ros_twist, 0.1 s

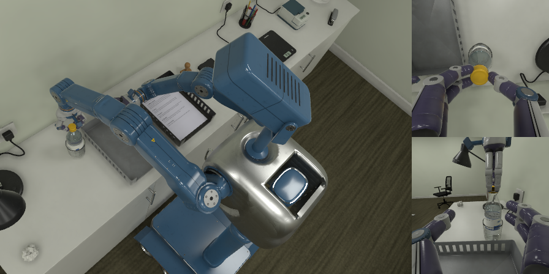R 619 168 209, 0 100 0, 100 0 0, 84, tips 0 -51 146, 12 50 147, -12 50 147. L 662 316 230, 0 -1 -100, 16 99 -1, 21, tips 0 20 145, 12 -19 146, -12 -19 146. Camera -5 667 1501, 19 -49 -85, -71 -67 23

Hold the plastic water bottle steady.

right_twist: {linear: {x: 0.000, y: 0.000, z: 0.000}, angular: {x: 0.00, y: 0.00, z: 0.00}}
right_gripper: {position: 0.084}
right_thumb: {thumb_x: 0.000, thumb_y: 0.000, thumb_z: 0.000}
right_index: {index_x: 0.000, index_y: 0.000, index_z: 0.000}
right_middle: {middle_x: 0.000, middle_y: 0.000, middle_z: 0.000}
left_twist: {linear: {x: 0.002, y: -0.001, z: 0.060}, angular: {x: -0.06, y: 0.02, z: 0.00}}
left_gripper: {position: 0.006}
left_thumb: {thumb_x: 0.000, thumb_y: 0.000, thumb_z: 0.000}
left_index: {index_x: 0.000, index_y: 0.000, index_z: 0.000}
left_middle: {middle_x: 0.000, middle_y: 0.000, middle_z: 0.000}
